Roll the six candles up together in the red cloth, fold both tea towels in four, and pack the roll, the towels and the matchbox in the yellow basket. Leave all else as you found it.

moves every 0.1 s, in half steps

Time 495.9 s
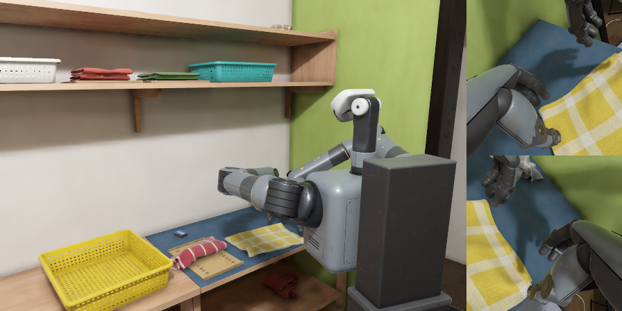C512 R576651591499600498555502583050t517514624i527580625m506580624r484580621e636553571 L550651621496600498410495456050t516487624i527420625m506420625r484420621e500582532

R488518500500510500500 L511518504500512500500
R490518501499510502500 L511518504498512499500
R490516501499510502500 L512516502501512498500
R493514501500510500500 L509514500500510500500
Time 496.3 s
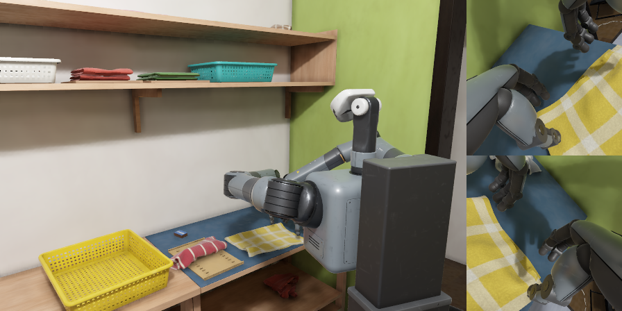C512 R574654591498600497561503579050t517514624i527580625m506580624r484580621e632557571 L552654622496600498407496464050t516487624i527420625m506420625r484420621e505585534

R495512502500510500500 L506512501500510500500
R495508502500510500500 L504510500501512498500
R497504501499508502500 L502506501501512498500
R500502500
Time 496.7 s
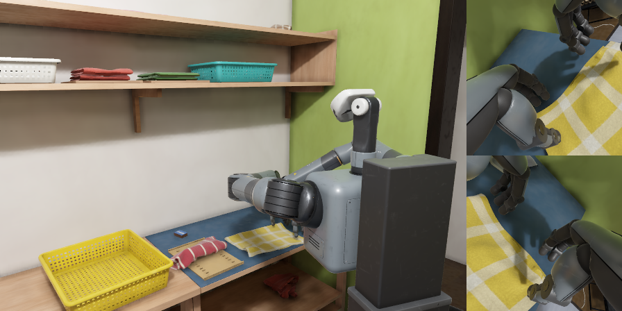C512 R573657592498600497567504574050t517514624i527580625m506580624r484580621e630559572 L554657622497600499404497473050t516487624i527420625m506420625r484420621e509588536

R501500498500502500500
R501500498
hold
hold
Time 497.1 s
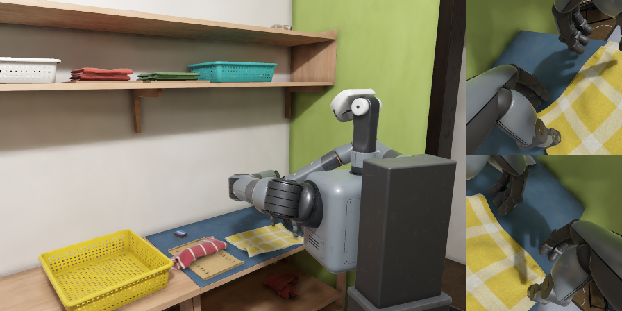C512 R573657592498600497568504573050t517514624i527580625m506580624r484580621e630559572 L554657622497600499404497473050t516487624i527420625m506420625r484420621e509588536

hold
R500504500 L502504501e506494506
R500508500 L502508501
R501512503 L504510502
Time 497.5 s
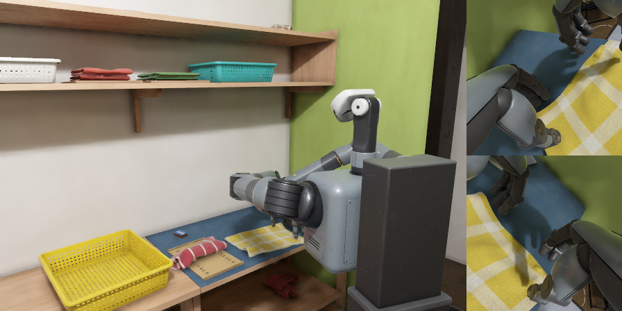C512 R573658592498600497568504574050t517514624i527580625m506580624r484580621e630560572 L554658622497600499404497473050t516487624i527420625m506420625r484420621e510587536

R503514504501500498500 L504514500
R501514503 L504512500
R501510503 L502510501
L502504501
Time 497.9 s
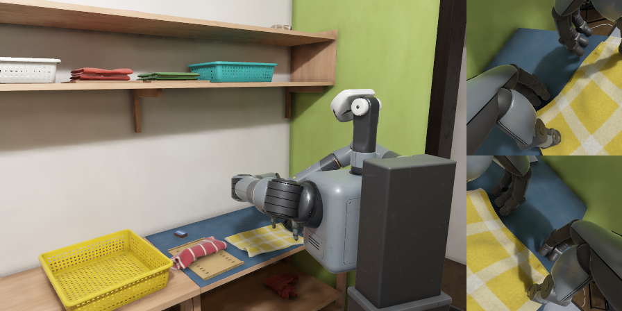C512 R573661593499600498568503574050t517514624i527580625m506580624r484580621e629562572 L555661622497600499404497473050t516487624i527420625m506420625r484420621e511589537

hold
hold
hold
R498502499 L500502500
R498504499
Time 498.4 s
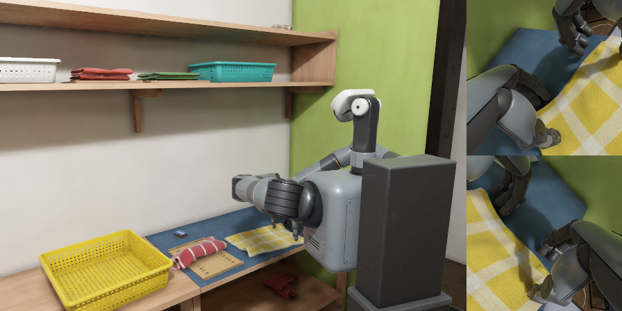C512 R573661593499600498568503574050t517514624i527580625m506580624r484580621e629562572 L555661622497600499404497473050t516487624i527420625m506420625r484420621e512589537

R500506500 L500504500
R501506498
R501506498 L501504498
R500504500
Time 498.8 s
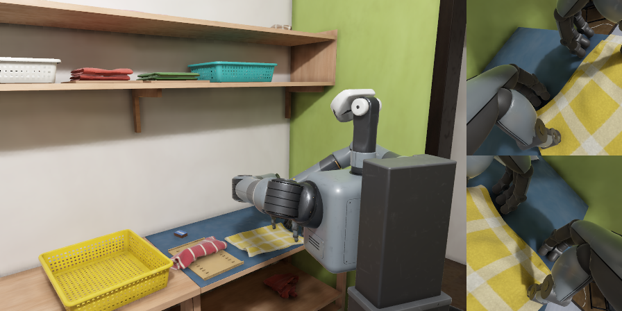C512 R573662592499600498568503574050t517514624i527580625m506580624r484580621e628563572 L555661622497600499404497473050t516487624i527420625m506420625r484420621e512589537

R500504500 L498504499
R500506500
Ri500500499 L500506500
R500506500500500500500
hold
Li500499500
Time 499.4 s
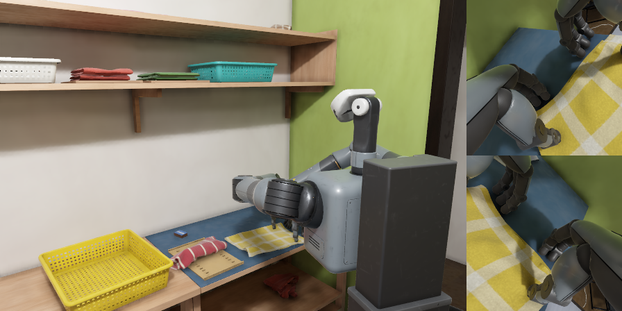C512 R573662592498600498568502574050t517514624i527580624m506580624r484580621e628563572 L555661622498600499404497473050t516487624i527421625m506420625r484420621e512590537

Rt500499500
hold
Rt499499500 L498506499
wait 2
R500506500 L500506500500500500500
R502506501499500502500
Li500499500
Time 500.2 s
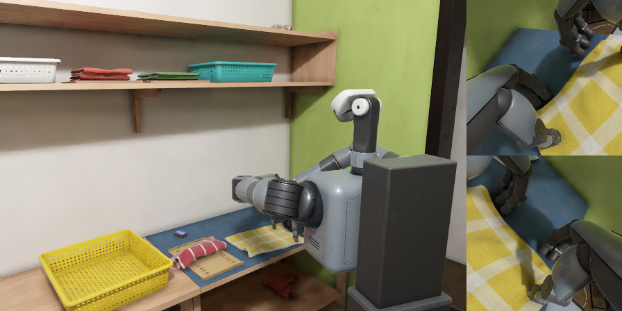C512 R573663592498600498568503573050t517514623i527580624m506580624r484580621e629563572 L555661622498600500404498473050t516487624i527420625m506420624r484420621e512590536

R500506500m500500501 L500508500
Ri500500501m500500501
hold
Rm500500501 L498506499i500498500
hold
R500508500i500501500
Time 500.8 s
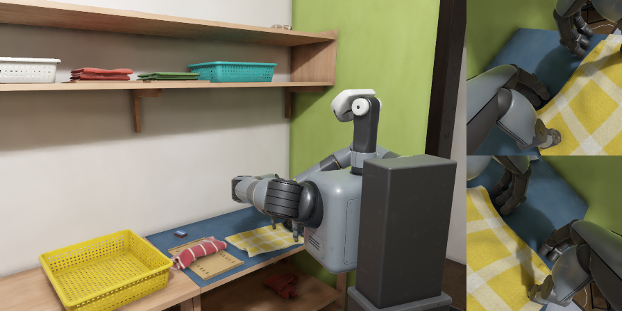C512 R573662592498600498568503573050t517513623i527579625m506580625r484580621e628563572 L555662622498600500404498473050t516487624i527420624m506420624r484420621e511590536

L500506500
hold
L500506500498502499500
R500506500t500500501 L500508500499502497500
hold
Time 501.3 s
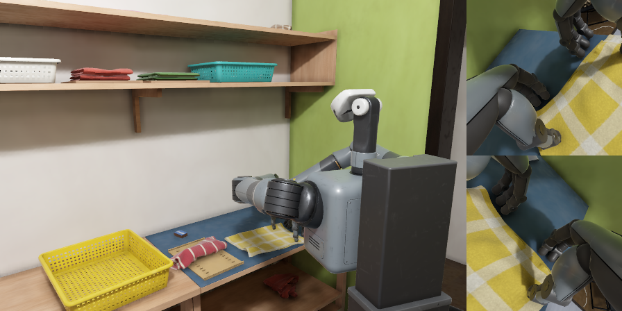C512 R573662592498600498568503573050t517513624i527580625m506580625r484580621e628563572 L555662622500600500403500474051t516487624i527419624m506420624r484420621e512590536

Rm500501501 L498506499500500500500
Lt501499499i500500501
hold
Rt500500499m500501500 L500508500i500501500
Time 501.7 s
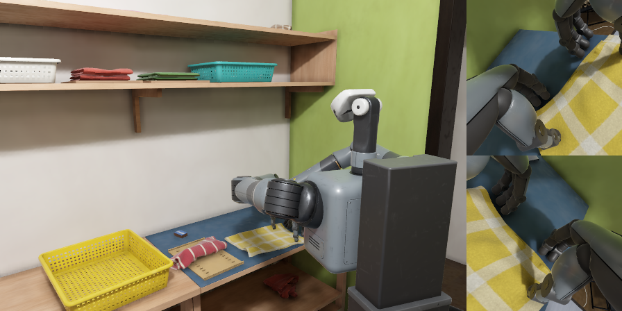C512 R573662592498600498568503573050t517514624i527580625m506580625r484580621e629563572 L555662622500600500404500474050t517486623i527419625m506420625r484420621e511590536

R500508500
Rm500501500
hold
Lt500500501
R500506500500500500500i500499500 L498508499500500500500
R500508500501500498500 Li500501500
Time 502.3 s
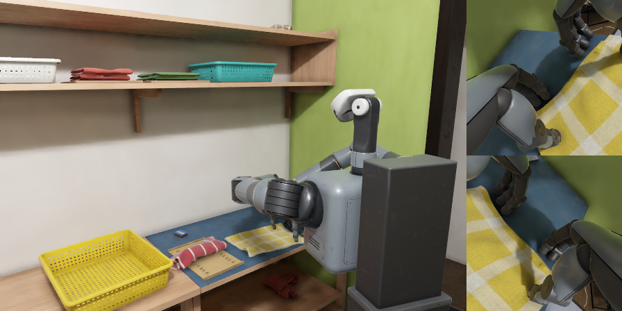C512 R573662592498600498568503573050t517513623i527580625m506580624r484580621e628563572 L555662622500600500404500474050t517487623i527420625m506420624r484420621e511591536

L497508501499500497500
hold
hold
L500510500500500500500
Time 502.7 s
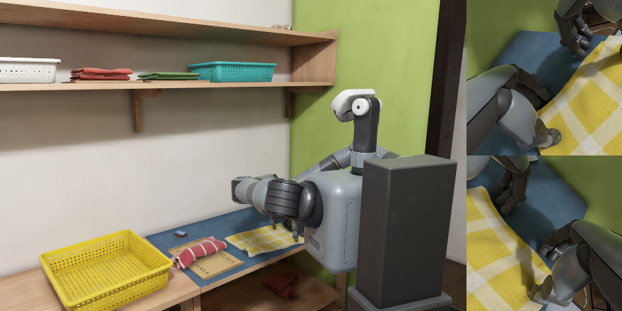C512 R573662592498600499568502573050t517514623i527580625m506580625r484580621e628563572 L555661622501600500404501474049t517486624i527420625m506420625r484420621e511591536

hold
hold
hold
R500508500t500505500i500495500m500495500r500495500 L497510501t500495500i500505500m500505500r500505500
R498506499 L494508499497500501500
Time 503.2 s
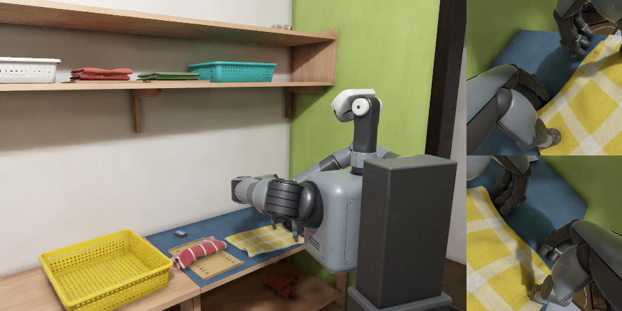C512 R573662592498600499568502573048t517514623i526578625m506579625r485578621e628563572 L555662622500600500404500474046t517485624i526423625m506423625r485423621e511591536

R495506497i500495500r500495500 L494508499i500505500m500505500r500505500
R496508495t500504500i499494500m500495500r500495500 L494508499500500500500t500495500i500505500m500505500r500505500
R496506495t500504500m500495500r500494500 L492508498m500505500r500505500
R496508495t500504500m500495500r500495500 L489510499t501495500i499505500m500505500r500505500
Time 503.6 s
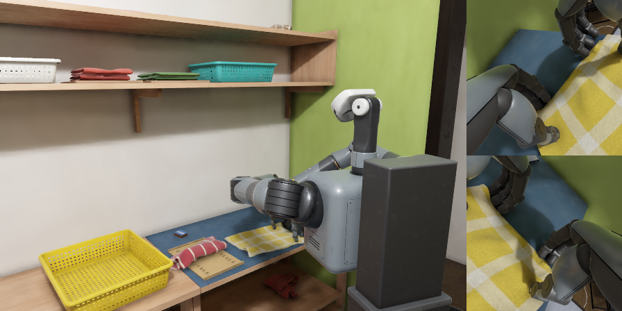C512 R572662591498600499568502573039t517518623i526574625m506573625r485572621e627563572 L554661622500600500404500474039t516482624i526425625m506428625r485428621e510590536

R496508495t500504500i499493499m500495500r500494500 L489510499t501494500i499506500m500505500r500505500
R496508495t500504500m500495500r500494500 L489510499t501494500m500505500r500505500
R494506494t500504500i499494500m500495500r501494500 L488510498t500494500i499507500m500505500r500505500
R494508494t500503500i500496500m500495500r501494500 L488510498t500493499i499508499m500505500r500505500
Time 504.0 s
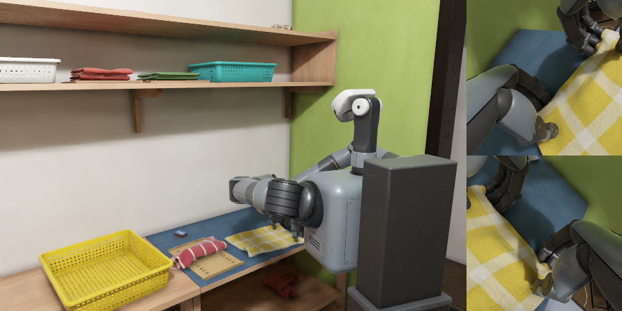C512 R571662590498600499568502573027t517524623i525568625m506566625r486564621e626563572 L553661621500600500404500474029t516476624i526427626m506435625r486435621e509590535

R494508494t500503501i500495500m500495500r501494500 L489510499t500494499i499508499m500505500r500505500
R494508494t500503501i499493500m500495500r501494500 L489510499t500494500i499509499m500505500r500505500
R494508494t500504501m500495500r501494500 L489510499m500505500r500505500
R494508494t500504500m500494500r501494500 L488508498t501495500i499508499m500505500r500505500
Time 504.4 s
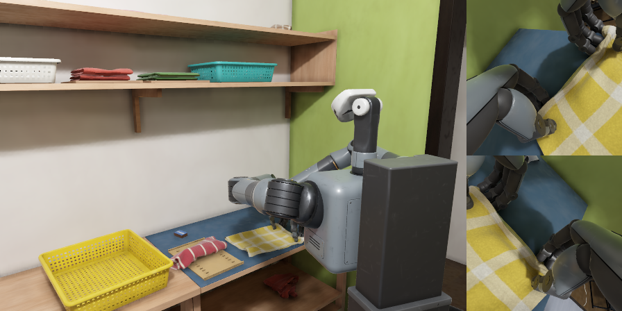C512 R570662590498600499568502573019t517528624i525567626m506560625r487556621e625563572 L551661621500600500404500474015t516470624i525435625m506441625r486441621e508591535

R492508493t500506500i500496499m500494500r501494499 L489510499t500495500i499507500m500506500r500505500
R494508494t500506500m500494500r501494499 L491508500t500496500i499505500m500506500r500505500
R494508494t500505500m500494500r501494500 L489508499t500496500i499506500m500506500r500505500
R496508495t500505500m500494499 L489510499t500495500i499508499m500506500r500505500
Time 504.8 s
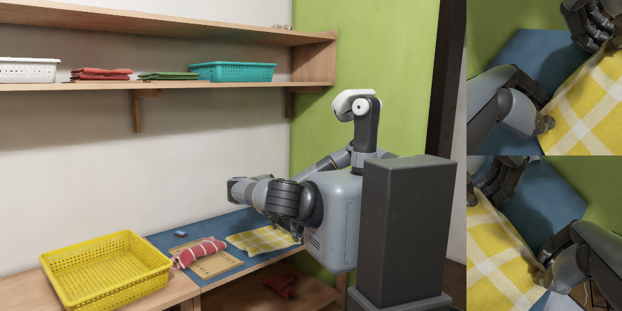C512 R569662588498600499568502573008t517534624i525564625m506554625r487550621e625563571 L550661621500600500404500474007t517466624i525437626m506446625r487447621e507591535

Rt500505500m500494499 Lt500494500i499509499m500506499r500505500
Rt500505500m500494499 L491510500t500494500i499511499m500505499r500504500
R498508499m500498499 Li499509499m500503498r500503500
Rt501510497i499493498m500495498r500502500 Lt500498499i499509498
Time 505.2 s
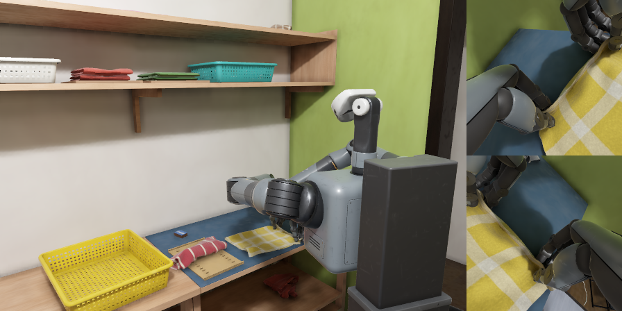C512 R569662588498600499568502573005t517537625i525564625m506552626r487547621e624563571 L550661620500600500404500474001t516464625i524444626m506448627r487452621e507590534

Rt502518493i499488496m500492496 Lt501487496i499510497m500507497
Rt502523490i499486495m500490495 Lt502479493i499513495m500510496
Rt502522491i499489497 Lt503473490i499515494m500511495
hold
hold
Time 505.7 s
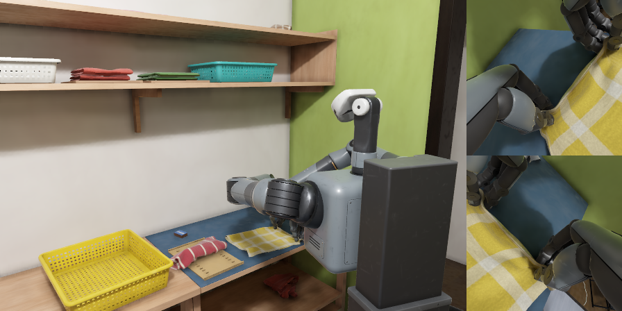C512 R569662588498600499568502573000t517539624i525558624m506553626r487549621e624563571 L550661620500600500404500474000t516461624i524446626m506448626r487452621e507591534

hold
R498502499 L491504500t503477491
R496496500t502520492i499492497 L488498500t503478491
R493484501m500491496 L490486501i499514494m500510495
R493472501t502519493 L490472501t503479492
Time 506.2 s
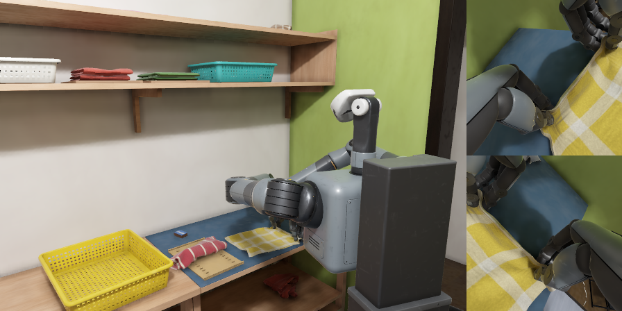C512 R568661588499600499568502574000t518539624i524558624m506553626r487549621e624563571 L549660620500600500404500474000t516461624i524447626m506448626r487452621e506590534

R493464501 L491462500
R490460501t501518493 L492460498t503480492
R490460501 L491460500i499513495
R491460504r500499500 L493460501
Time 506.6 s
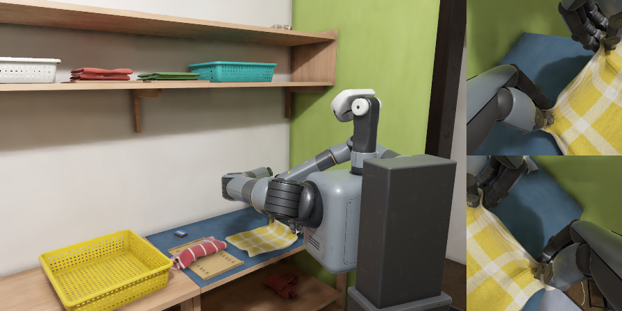C512 R566652589499600499568502574000t518540623i524557624m506553626r487549621e625558571 L547652620499600500404499474000t516460624i524447626m506448626r487452621e503586533

R492462502 L493462501
R493468501 L494468499e495480502
R493476501 L496476500
R496486503t501517493 L497484501
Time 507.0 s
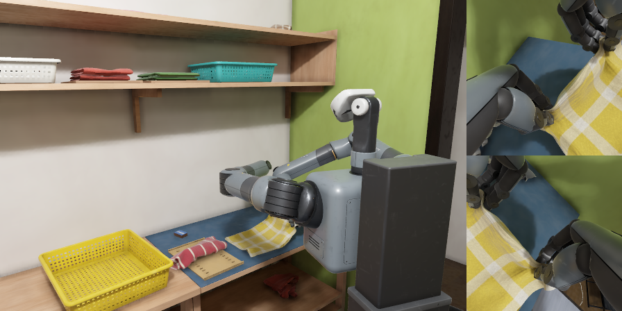C512 R564645589499600499568502573000t518540623i524557624m506553626r487548621e625555570 L545644620499600500404499474000t516460624i524447626m506448626r487452621e501582533

R499494502i499493497
hold
L500500500
hold
R498500499
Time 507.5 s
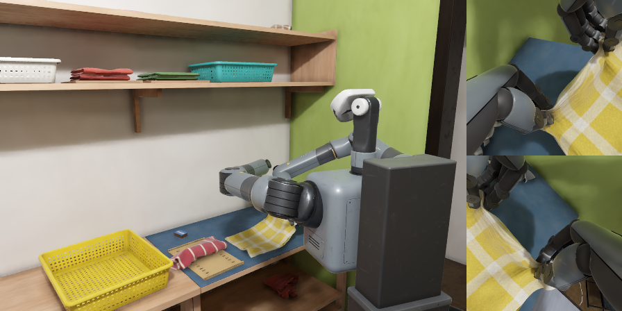C512 R564644589499600499568502573000t518541623i524558624m506553626r487548621e625554570 L545644621500600500404500474000t516460624i524447626m506448626r487452621e501582533

R496496498500498500500 L498496499500498500500
R496490498 L495490497
R493482496500496500500 L489482494500496500500
R489474494 L488474493
